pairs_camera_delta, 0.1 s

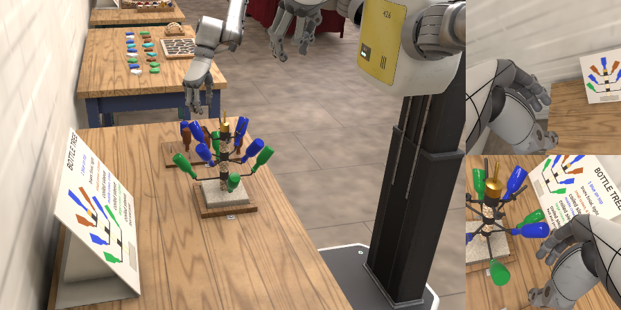R -93 -159 1442, 12 81 57, -53 54 -65, 44, tips 14 21 134, 26 81 136, 7 81 135, -11 44 71. L 109 -196 841, -12 80 59, 79 -29 54, 39, tips 14 -23 134, 26 -78 136, 7 -78 136, -11 -43 71. Base. Camera 1577, 1 -88 -48

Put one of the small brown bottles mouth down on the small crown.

R: position x=+1 y=+15 z=+51 rotation rx=-2.1 ry=+3.0 rz=+5.0 thumb thumb_x=+0 thumb_y=-1 thumb_z=+0 index index_x=+0 index_y=+0 index_z=+0 middle middle_x=+0 middle_y=-1 middle_z=+0 ring ring_x=+0 ring_y=+0 ring_z=+0 | L: position x=+0 y=+0 z=+0 rotation rx=-0.1 ry=+0.0 rz=+0.0 thumb thumb_x=+0 thumb_y=+0 thumb_z=+0 ring ring_x=+0 ring_y=-1 ring_z=+0 | base forward=+0 left=+0 turn_left=+0.0
